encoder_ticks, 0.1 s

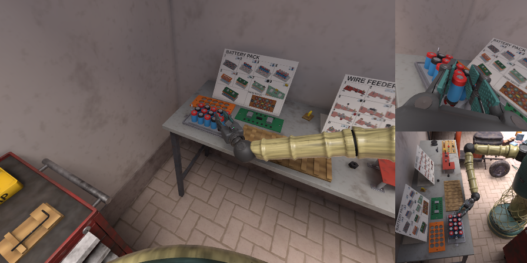R joints 92 32 59 111 -27 55 116, 829 52 108, 87 49 -6, 49 -86 12, 31. Torso joints 635. Base. Camera 131 17 668, 71 16 -69, 21 -98 0
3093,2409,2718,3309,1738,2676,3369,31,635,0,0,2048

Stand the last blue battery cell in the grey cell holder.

3088,2408,2717,3305,1734,2676,3371,20,635,0,0,2048
